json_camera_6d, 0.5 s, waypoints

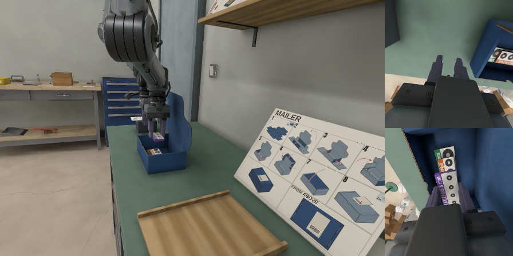R -147 25 857, -6 96 28, 91 -6 41, 39. L -233 -30 1041, -6 96 28, 40 28 -87, 28. Base. Camera 395, 6 -96 -29
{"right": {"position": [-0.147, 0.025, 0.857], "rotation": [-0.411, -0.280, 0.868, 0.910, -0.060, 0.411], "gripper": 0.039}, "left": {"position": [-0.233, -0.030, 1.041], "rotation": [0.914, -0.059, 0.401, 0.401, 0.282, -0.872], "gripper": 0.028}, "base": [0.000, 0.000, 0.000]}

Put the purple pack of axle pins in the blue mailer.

{"right": {"position": [-0.149, 0.083, 0.875], "rotation": [-0.402, -0.287, 0.870, 0.913, -0.057, 0.403], "gripper": 0.029}, "left": {"position": [-0.233, -0.031, 1.041], "rotation": [0.914, -0.059, 0.401, 0.401, 0.283, -0.871], "gripper": 0.028}, "base": [0.000, 0.000, 0.000]}
